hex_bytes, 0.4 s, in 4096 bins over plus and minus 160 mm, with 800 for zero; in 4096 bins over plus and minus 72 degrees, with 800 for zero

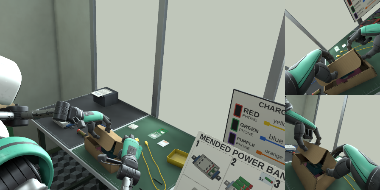R -49 652 928, -27 62 73, 32 -66 68, 46, tips 15 17 124, 24 77 126, 6 79 125, -10 41 66, -21 39 60. L -142 621 987, 26 94 22, -72 34 -60, 35, tips 15 -25 123, 24 -75 125, 6 -75 124, -10 -40 62, -21 -39 56. Base. Camera 751, 2 40 92, 100 -5 0

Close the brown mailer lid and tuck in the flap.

7FC8088018008008005E38007D97F28068317FE8008008008008008008008008007FF7EF84C9257FC802B3F8017D07FE80082D8008008278017FF7F48037FA7F4804800800800
